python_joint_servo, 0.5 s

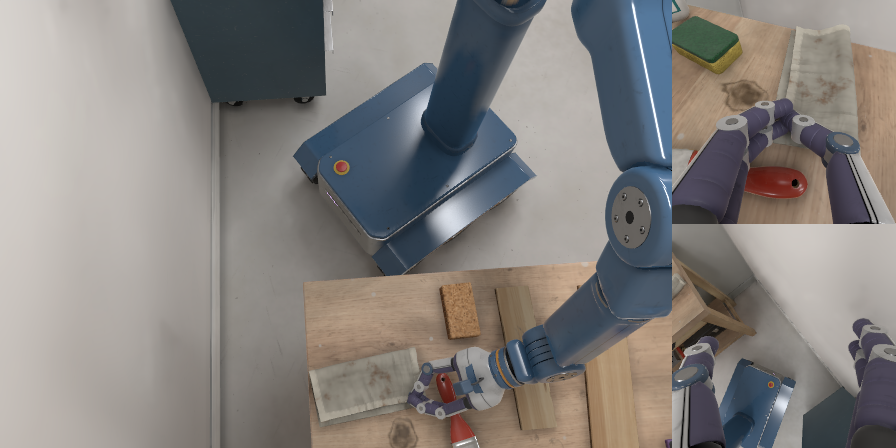R joints 167 32 126 -17 -13 69, 536 -232 1123, 48 33 -81, 40 -91 -14, 126, tips 0 -75 146, 12 74 147, -12 74 147. L joints 95 57 80 95 -45 -74, 516 512 789, 74 -23 -63, -30 -95 0, 0, tips 0 5 145, 12 0 146, -12 -1 147. Torso joints 795. Camera 637 442 1721, -19 -26 -95, -81 59 0
right.servo_j([2.910, 0.553, 2.194, -0.303, -0.226, 1.209])
right.gripper.move(0.126)
right.move_thumb(0.000, -0.075, 0.146)
right.move_index(0.012, 0.074, 0.147)
right.move_middle(-0.012, 0.074, 0.147)
left.servo_j([1.666, 0.991, 1.393, 1.653, -0.788, -1.293])
left.gripper.move(0.000)
left.move_thumb(0.000, 0.005, 0.145)
left.move_index(0.012, 0.000, 0.146)
left.move_middle(-0.012, -0.001, 0.147)
torso.move(0.795)

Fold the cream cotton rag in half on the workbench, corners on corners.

right.servo_j([2.909, 0.551, 2.193, -0.301, -0.226, 1.208])
left.servo_j([1.665, 0.992, 1.370, 1.628, -0.771, -1.264])
left.move_thumb(0.000, -0.005, 0.139)
left.move_index(0.012, 0.006, 0.142)
left.move_middle(-0.012, 0.005, 0.143)
